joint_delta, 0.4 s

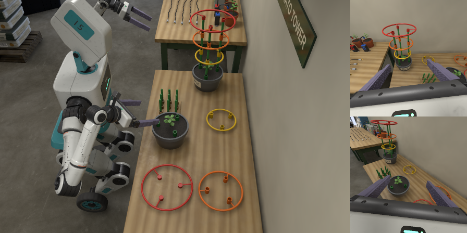R joints 14 75 38 139 -72 77 17, 368 -228 414, 65 56 -52, 63 -78 -5, 128. L joints 93 110 -29 131 -71 82 34, 335 395 495, 86 -4 -51, 1 -99 10, 128. Torso joints 192. Base. Camera 507 -1111 1333, -1 68 -73, 100 1 -1

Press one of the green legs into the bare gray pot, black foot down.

R510508494495506498501500 L488493517493500507502500 T459 B500500500
